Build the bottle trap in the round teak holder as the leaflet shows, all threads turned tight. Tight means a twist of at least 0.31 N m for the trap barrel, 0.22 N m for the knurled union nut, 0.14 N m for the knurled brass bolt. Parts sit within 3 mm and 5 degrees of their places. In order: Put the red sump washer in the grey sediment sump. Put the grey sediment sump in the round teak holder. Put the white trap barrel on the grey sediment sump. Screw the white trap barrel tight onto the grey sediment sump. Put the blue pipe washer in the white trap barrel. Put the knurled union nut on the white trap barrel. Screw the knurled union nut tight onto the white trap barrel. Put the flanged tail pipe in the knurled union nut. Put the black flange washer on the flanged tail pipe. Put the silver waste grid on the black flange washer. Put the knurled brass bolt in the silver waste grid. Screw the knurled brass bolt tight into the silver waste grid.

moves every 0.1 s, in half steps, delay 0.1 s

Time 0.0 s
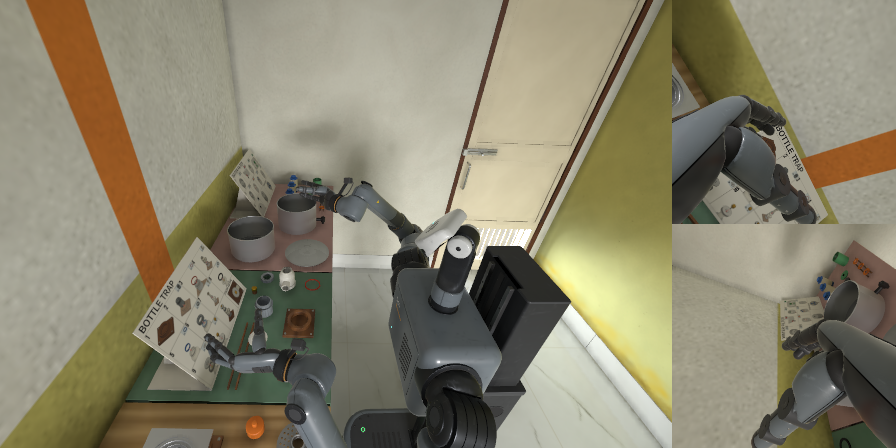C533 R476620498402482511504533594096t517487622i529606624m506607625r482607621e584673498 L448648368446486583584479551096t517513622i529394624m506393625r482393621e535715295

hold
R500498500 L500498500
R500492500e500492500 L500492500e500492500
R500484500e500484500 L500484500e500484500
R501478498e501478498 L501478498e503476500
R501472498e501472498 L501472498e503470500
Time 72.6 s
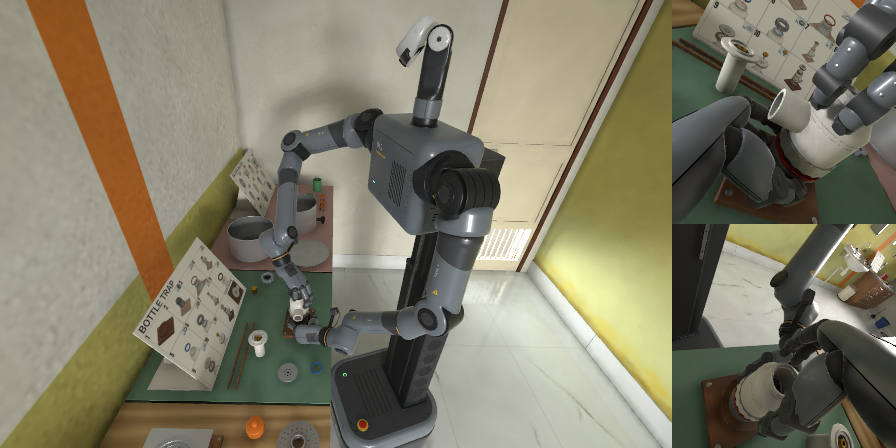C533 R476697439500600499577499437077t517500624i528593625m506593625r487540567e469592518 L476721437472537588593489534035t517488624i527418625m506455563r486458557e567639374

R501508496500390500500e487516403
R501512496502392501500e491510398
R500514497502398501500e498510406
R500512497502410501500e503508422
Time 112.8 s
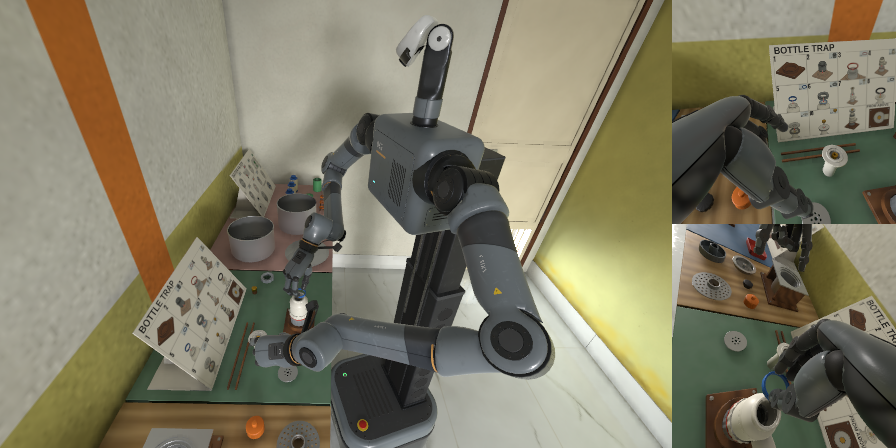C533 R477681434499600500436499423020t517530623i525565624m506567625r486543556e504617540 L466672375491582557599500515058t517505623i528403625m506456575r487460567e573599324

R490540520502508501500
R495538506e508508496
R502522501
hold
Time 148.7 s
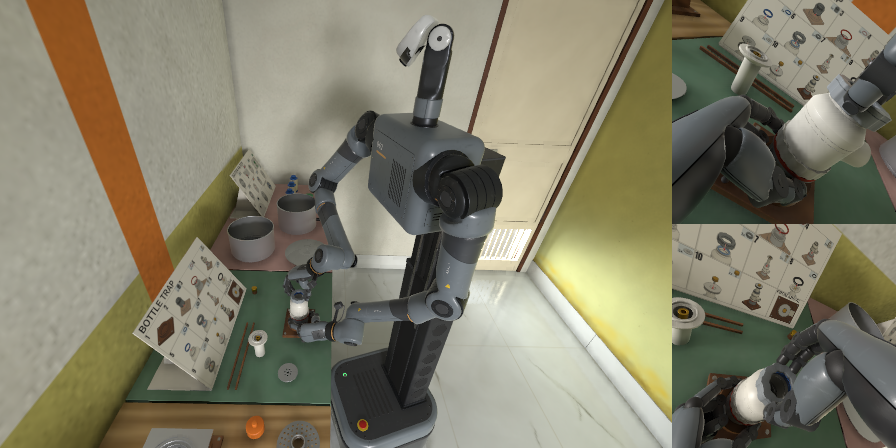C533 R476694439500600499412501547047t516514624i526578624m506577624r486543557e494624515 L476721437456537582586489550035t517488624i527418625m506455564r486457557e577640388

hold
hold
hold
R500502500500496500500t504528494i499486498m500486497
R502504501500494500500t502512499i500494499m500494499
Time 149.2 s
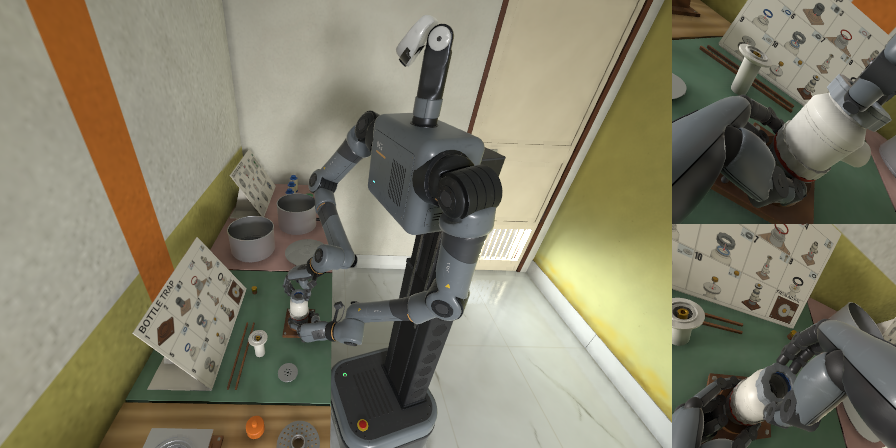C533 R476694439500600499412501547047t516514624i526578624m506577624r486543557e494624515 L476721437456537582586489550035t517488624i527418625m506455564r486457557e577640388

R502504501501492498500t499500500i500501500m500501500
R501504498503488500500t499499500i500501500 Lt504468493
R501504498502466501500t499499500i500502500m500502500
R501502498500438500500t499499500i500502500m500502500e466458535
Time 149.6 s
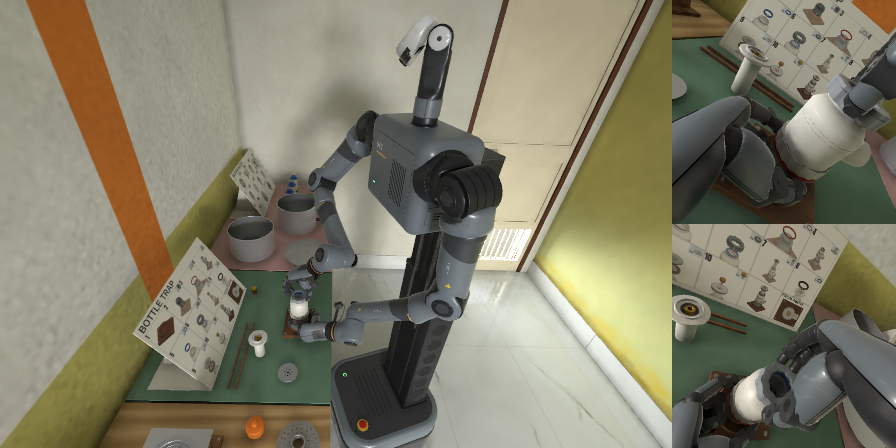C533 R476694438500600500408500539052t517511624i527580625m506579624r486543557e493624515 L476721437456537582586489550035t517488624i527418625m506455564r486457557e577640388

R500500500498416499500t499496500i500504500m500505500
R500498500498404499500t500493499i501507500m500509500r500499505e452424551
R500498500498396499500t500495500i500505500m500506500
R500498500498394499500t501498500r500499505e459414542
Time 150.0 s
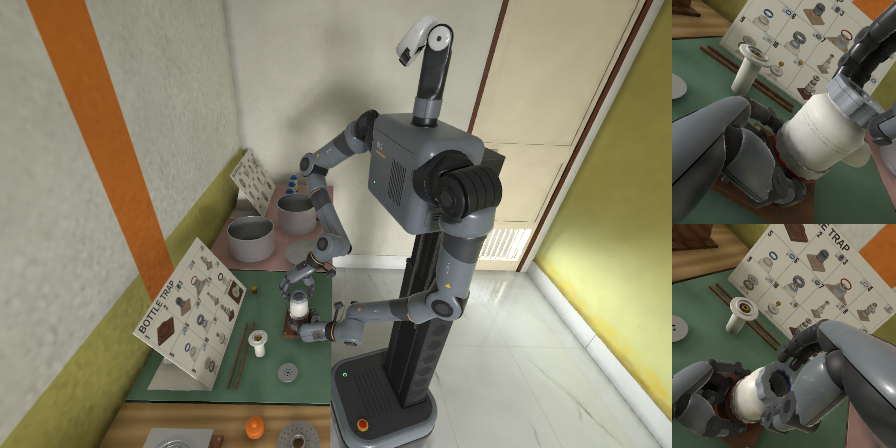C533 R476694438500600500403500476063t516506623i527585625m506586625r487542559e484612524 L476721437456537582586489550035t516488624i527418625m506455564r486457557e577640388

R500498500498394499500t501501500r500499505
R500498500498394499500r500499505e465422516
R502498501500394497500
R499498502500394497500
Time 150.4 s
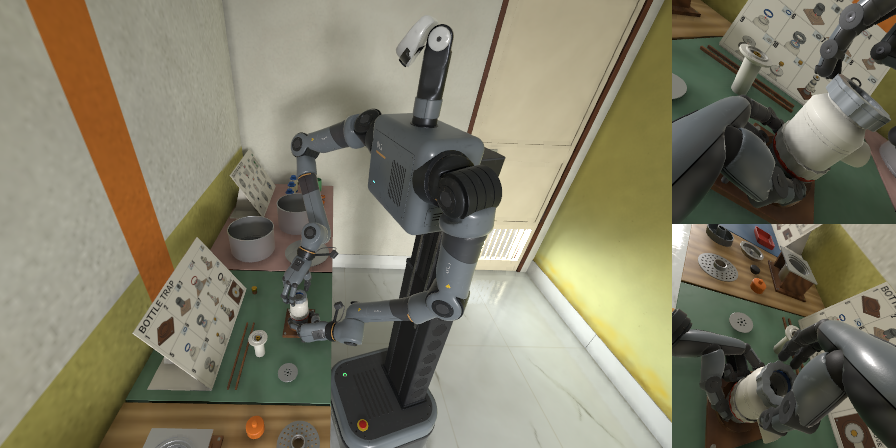C533 R476694438499600500449500414064t517506623i527586625m506587625r487540565e476595530 L476721437456537582586489550035t516488624i527418625m506455564r486457557e577640388

R498498499500394497500r500500501
R501498498500394497500
R501498498500392497500
R498498499500394497500e470484430
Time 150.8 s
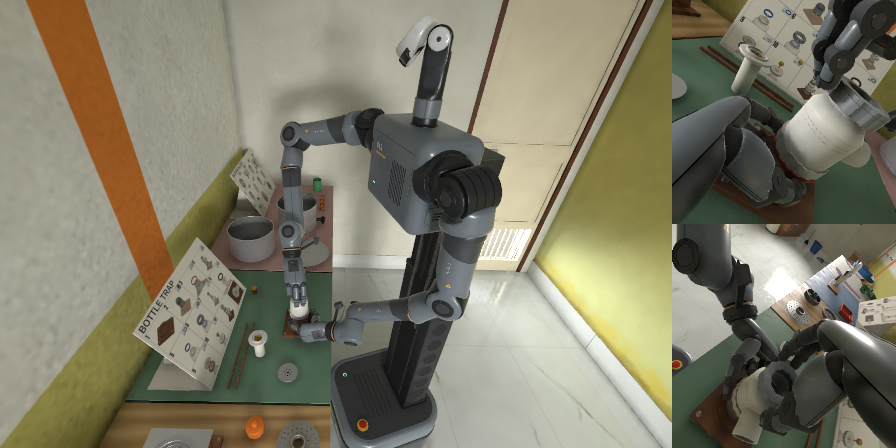C533 R476694438499600500526500403064t517507623i527586625m506587625r487540567e468584524 L476721437456537582586489550035t516488624i527418625m506455564r486457557e577640388

R498498499500394497500
R498498499501394498500
R498498499501394498500
R498498496501394498500
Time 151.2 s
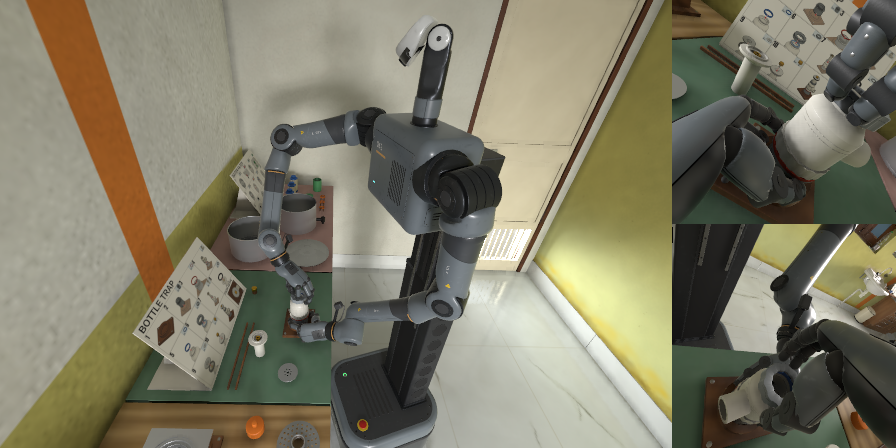C533 R476694438500600499587500451064t517507623i527586625m506587625r487540567e463582508 L476721437456537582586489550035t516488624i527418625m506455564r486457557e577640388

R500498497503394500500
R500498497503396500500
R500498497503404500500
R500498497500416500500
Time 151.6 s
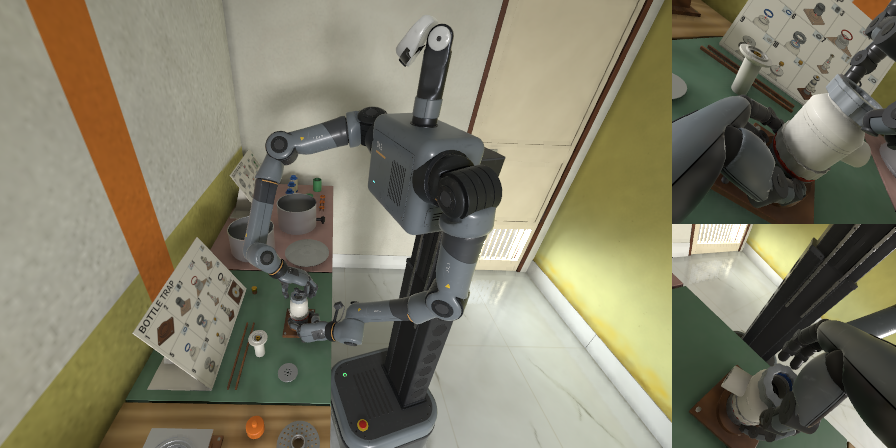C533 R476694438501600499597499526064t517507623i527586625m506587625r487540567e462582487 L476721437456537582586489550035t516488624i527418625m506455564r486457557e577640388

R500498497500448500500
R501500498502482501500
hold
hold
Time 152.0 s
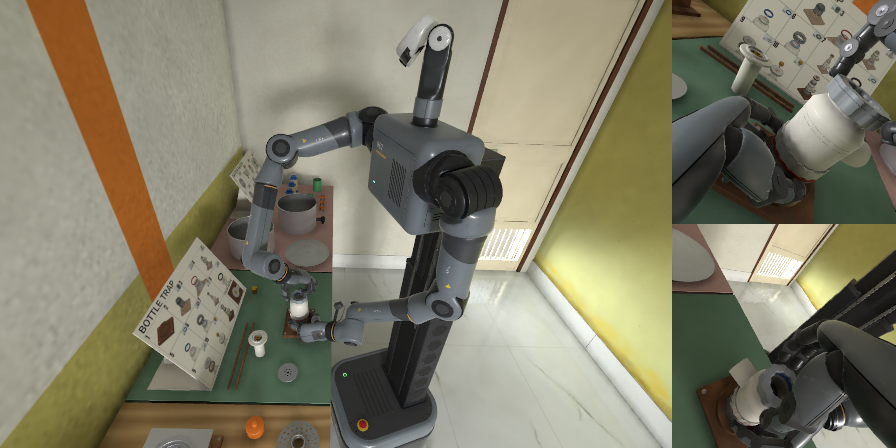C533 R477694438501600500584500554064t517507623i527586625m506587625r487540567e463581478 L476721437456537582586489550035t516488624i527418625m506455564r486457557e577640388

R501500498500502500500t500507500i499494500m500494500 Lt506468493
R501500498500506500500t500512500i499488500m500489500
R500500500500508500500t500513500i499488500m500488500
R500500500500512500500t500501500i500501500m500500499
